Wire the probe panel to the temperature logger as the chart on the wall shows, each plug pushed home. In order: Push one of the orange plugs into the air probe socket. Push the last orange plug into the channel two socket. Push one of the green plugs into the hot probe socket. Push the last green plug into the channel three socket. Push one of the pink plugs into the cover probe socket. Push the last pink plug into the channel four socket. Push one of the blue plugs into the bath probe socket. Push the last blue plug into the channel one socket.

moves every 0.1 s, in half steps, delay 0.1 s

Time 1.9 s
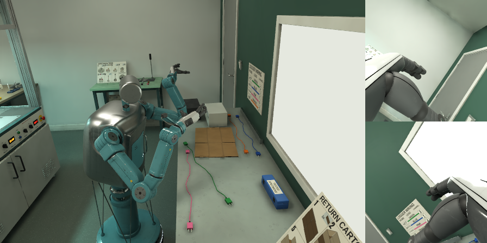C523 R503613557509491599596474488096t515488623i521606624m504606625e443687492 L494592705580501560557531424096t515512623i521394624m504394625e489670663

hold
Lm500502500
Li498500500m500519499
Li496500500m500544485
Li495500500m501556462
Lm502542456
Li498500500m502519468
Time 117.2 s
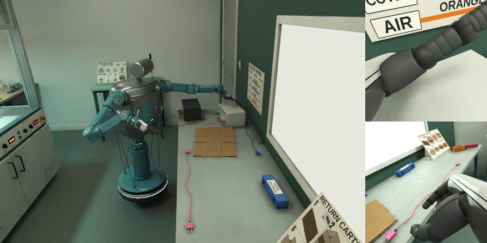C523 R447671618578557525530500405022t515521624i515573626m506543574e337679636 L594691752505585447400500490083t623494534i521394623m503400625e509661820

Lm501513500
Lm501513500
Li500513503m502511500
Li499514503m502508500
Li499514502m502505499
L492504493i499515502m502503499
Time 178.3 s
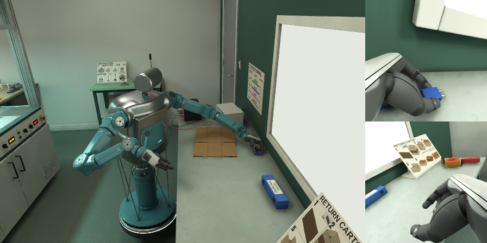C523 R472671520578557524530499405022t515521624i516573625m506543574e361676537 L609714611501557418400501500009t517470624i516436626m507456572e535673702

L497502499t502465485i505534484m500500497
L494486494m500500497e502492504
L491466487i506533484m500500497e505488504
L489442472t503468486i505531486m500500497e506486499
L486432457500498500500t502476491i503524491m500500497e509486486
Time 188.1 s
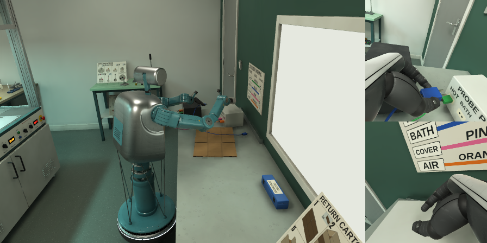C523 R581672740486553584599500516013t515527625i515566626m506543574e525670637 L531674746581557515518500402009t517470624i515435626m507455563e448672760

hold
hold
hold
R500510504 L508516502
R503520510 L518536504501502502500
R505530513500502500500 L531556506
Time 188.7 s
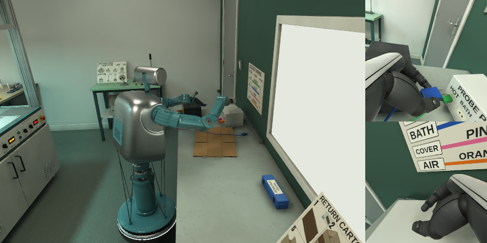C523 R581674741486553584599500516013t515527625i515566626m506543574e525670638 L532678746580558515518500402009t517470624i515435626m507455563e448674759

R504532516 L539568509503504501500
R503528514 L543578509504504503500t500482494i503519493e501518486
R504522512 L548582509504504503500t501479493i504523492e507516483
R501512506500502500500 L553572510503504501500t501475491i504526490e512514476
L556560511t502472489i504528488e518510470
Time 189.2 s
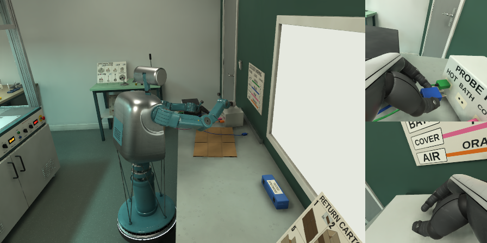C523 R582680744487553584599500515013t515527625i515566626m506543574e523671641 L545697749580559514515503401009t516470624i516436626m507455563e449679754

L548542509500502500500t503469487i505531486e522502473
L537526505t504466485i507534484
L522510502
L507502501t503466485
Lt502473489i505528488
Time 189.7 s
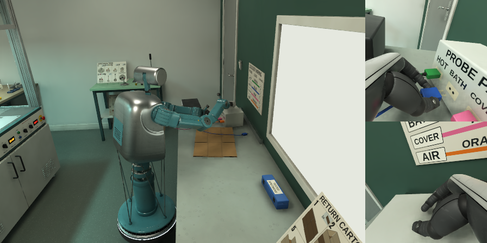C523 R582680744487553584599500515013t515527625i515566626m506543574e523671641 L553704750580559513514504401008t516469624i515436626m507455563e453679749

Lt501480493i504521493m500499499
R502502499 L501500502t501484495i503517495
R500508500 L510500502502498499500
R500516500 L517498502503498496500i501518494
R501522502 L516498500503498496500
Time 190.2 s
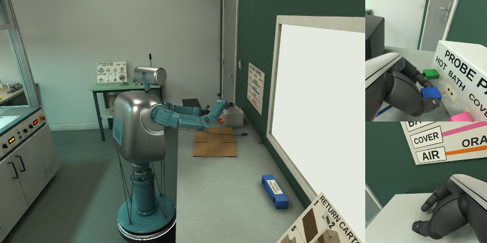C523 R582682744487553584599500515013t515527625i515566626m506543574e522672641 L555704751580558515515504401010t516469624i516435626m507454562e454679748

R501522502 L512498501
R498522501 L510500502
R500526500 L510500502
R500526500i499500499 L510502502
Rt497500499 L508502502
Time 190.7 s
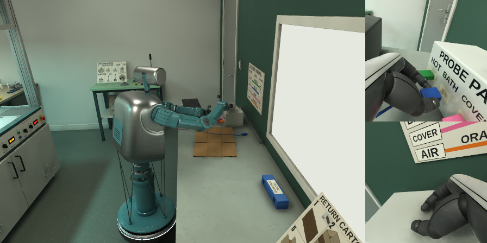C523 R582683744488551585599499515012t517527625i516566626m506544575e522673641 L557703751581557516516505401010t516470624i515435626m507454562e456678746

hold
Ri498500500 Lt502482494i503519493m500501501
Ri498501500 Lt502479493i504523492
Rt498506499i500496499m500500499 Lt503475491i505526490
Rt499512497i501490497m500500497 Lt502482494i503519494
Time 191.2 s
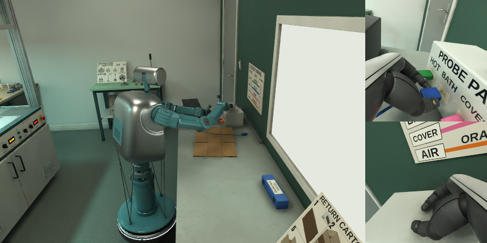C523 R582683744488551585599498515013t518527624i516567625m506544574e522673641 L557703751581557516516505401009t516469624i517436626m507455562e456678746

Rt499517496i501485496 L507502501t502479493i502522492
Rm500500497 L513502500t502476491i501526490
Rt498506498i500493498m500500497 L514502501t503473489i504529488
Rt498498501i499500501m500500497 L517500502t503470487i503532485
Rt498494502i499503502m500500497 L523498501t503467485i498535482
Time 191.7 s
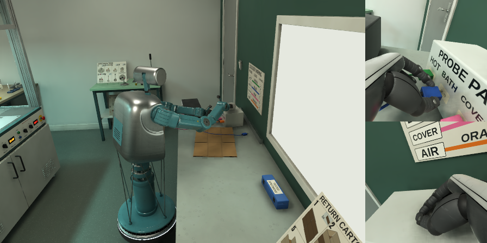C523 R582684744488552585599499515000t518542621i517555622m506544570e522673641 L558704751581557516516504401008t515468624i520435626m507455563e457678745

Rt497492502i498505502m500500497 L524502503t506468486
Rt497491502i498507502m500500497 L520504503i505535484
Rt497492502i498508502 L520504503
Rt497493502m500500501
Rt497493502i498509503m500500502 L510504502
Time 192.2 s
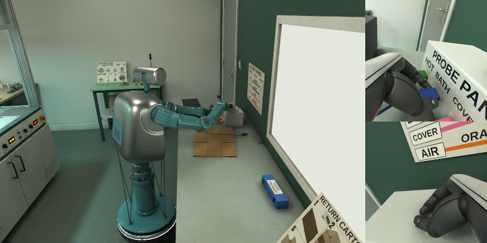C523 R581684744488552585599499515000t518535622i517556623m506544566e522673641 L561703751581557516516505401008t514469624i515436626m507455563e459677743

Rm500500503 L503504501
Rm500500503 L496506500
Rt497495501m500500503 L496504500
Ri499509502 L496504500t506470487i506532486
Rm500500502 L497504499t506468486i506533485
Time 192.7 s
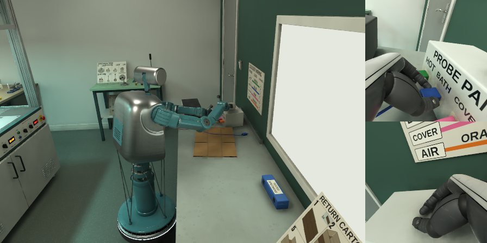C523 R582684744488551585599499515002t518533623i517556623m506544571e522673641 L560703751581557515515505401008t516469624i515436626m507455563e458678744

L500504500t505467485i506534484
L503504501
Ri498508502m500500501 L505504502
hold
hold
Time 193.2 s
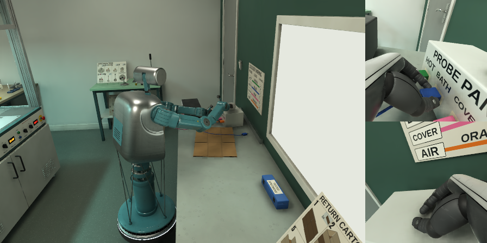C523 R582684744488551585599499515003t519532623i517558623m506544572e522673641 L561703751581557516515505401008t516469624i516436626m507455563e458677743

R502500499494500501500t496495501i498508502 L501502502t504474490i504527489
R502478492t497489502i498515503m500500501 L498500501t501491498i501510498
R506460465493502499500t497478502i498525503 Lt500501500i499500500
R507450433490502498500t499473500i499528500m500500501 L499496498t499501500i497499500
R510466408488504499500t500478499i500521499m500500501 L489484497t500501499i499498499e494492514
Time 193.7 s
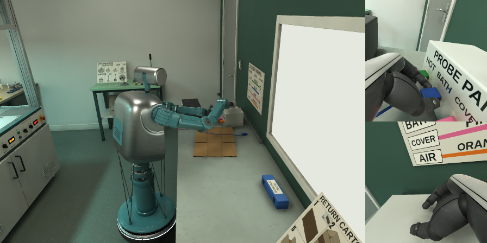C523 R583677736489557582599500514036t515512626i515583627m506544573e525673635 L560703751581557515515505401012t516471624i516434626m507455563e458678744

R513482398487504500500e526508418 L476466497500502500500t500502499i499498499e486490530
R513490393487502500500e522506414 L464446501500506500500t500506500i500496499m500500502e475488547
R512490391487502500500e516504415 L456434510498512501500t500508501i500494500m500501506
R512490391487502500500t500499500i500501500e512500416 L447432528498522501500i500496500m500502507
R511492392487502500500e509496418 L438436545498528501500t499503500m499501507
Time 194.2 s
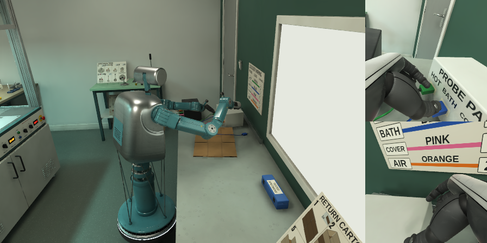C523 R587673705493567574600500510054t515499624i515594625m506544574e530674613 L549687754582557505504504400021t516478625i516428626m507457569e449674758

R511492392487502500500 L425448547496530502500m499500506
R512492391487504500500 L414458543496530502500
R514490390486504499500 L409466542498528501500
R513490393486502499500 L409468542498526501500m500500501e379468562
R513490393487502500500 L407472538498526501500m500500501e375458551
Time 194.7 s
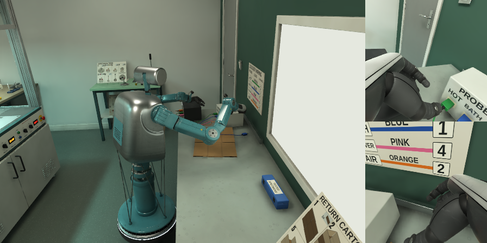C523 R590671679496575566600500506055t515499624i515594625m506544574e530672592 L528678764580558485481502402022t515479624i515427625m506457573e421668778

R512492391487504500500 L406474536498524501500e370454537
R512492391487504500500 L404480533498522501500
R513490393487504500500 L403484531497520499500
R513492400488502499500 L408488527498518501500
R510492408488502499500 L416490522498516501500
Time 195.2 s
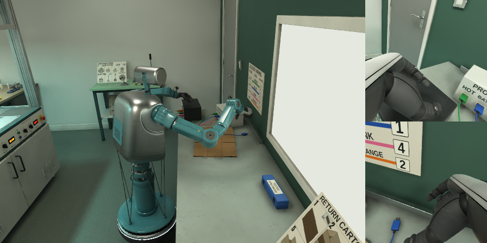C523 R594669647498582557600500503055t515499624i515594625m506544574e526666574 L500672772575558469461501408021t515478624i515427625m506457574e387655783

R508494426490502498500 L434492517498512501500
R508496446493502499500 L453496514498508501500
R504500473 L475498509
R502500492
hold
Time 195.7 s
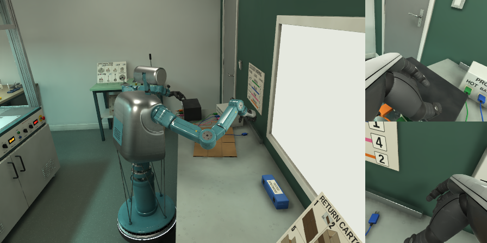C523 R595668637499585553600500502055t515499624i515594625m506544574e523663567 L491671774574558464456500410021t515478624i515427625m506457574e373646780

hold
Rt510491500i506505500m499495501 L500500500
Rt513484497m499499506
Rt513479494m499504510
Rt513480491m499504510
Rt514485491m500505510
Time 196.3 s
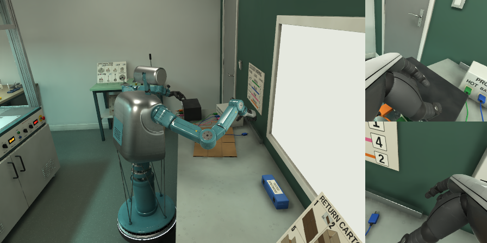C523 R595669638499585553600500502078t530479619i521599625m505545583e523663567 L491671774574558464456500410021t515478624i515427625m506457574e373647780

Rt515492493m500506510
Rt515496494m500507510
Rt513499496m499508510
Rt512500496m500509509
Rt511500495m500510509
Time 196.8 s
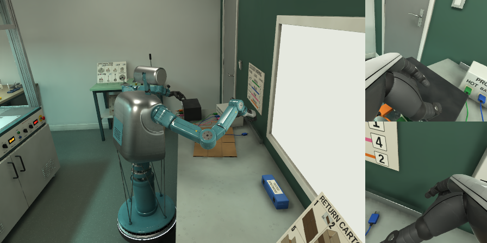C523 R595668638499585553600500502088t553473612i521599625m505554599e523663567 L491671774574558464456500410021t515478624i515427625m506457574e373647780

Rt513499493m500511508
Rt512500495m500512507
Rm500512507
Rt508501496m500513506 B502506501
Rt509498493m500512505 B505516504
